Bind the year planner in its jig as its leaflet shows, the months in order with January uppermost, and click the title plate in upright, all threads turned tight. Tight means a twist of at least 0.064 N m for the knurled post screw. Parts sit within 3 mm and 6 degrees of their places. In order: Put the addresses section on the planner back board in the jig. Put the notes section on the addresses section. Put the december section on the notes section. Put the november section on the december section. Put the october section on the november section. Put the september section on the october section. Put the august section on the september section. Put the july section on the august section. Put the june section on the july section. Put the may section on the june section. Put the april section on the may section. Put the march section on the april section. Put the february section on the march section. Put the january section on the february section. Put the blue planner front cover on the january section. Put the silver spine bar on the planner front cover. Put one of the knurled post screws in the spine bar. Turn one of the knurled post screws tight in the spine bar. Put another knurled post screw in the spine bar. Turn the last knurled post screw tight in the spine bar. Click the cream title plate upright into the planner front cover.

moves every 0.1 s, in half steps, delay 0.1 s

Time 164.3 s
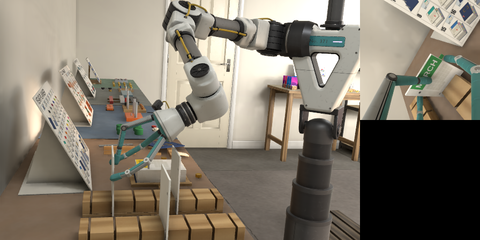C511 R460570475415550483549587510092t500523684i558534702m442533701e501482557

Ri489494501m511494501
Rm511496501
hold
Ri490497500
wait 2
R502468501
R502436501
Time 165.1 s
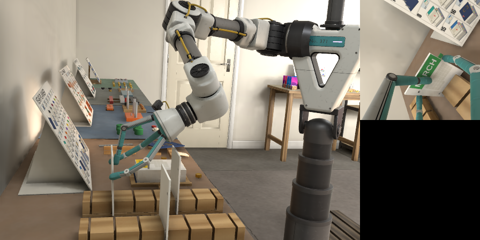C511 R460570475415550483549586510089t500523684i557531702m443531701e501482557

R502396501
R504370501e495430533
R504352499
R504348501
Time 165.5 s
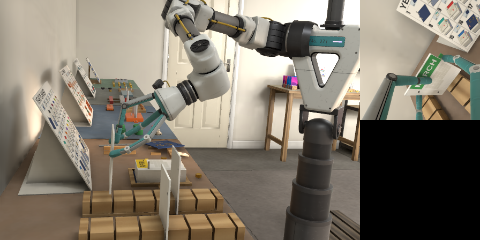C511 R460554475415550482549587510089t500523684i557530701m444530701e500474561

R504360513501500491500
R502380529502502480500
R502420541505500469500
R503462551509500460500
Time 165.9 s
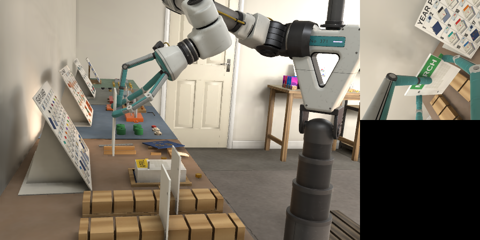C511 R460532477419556483555583511089t500523684i557530701m444530701e499462570

R503494558509500455500
R502508560511500453500e475510568
R502514562511500453500
R504516561511500453500
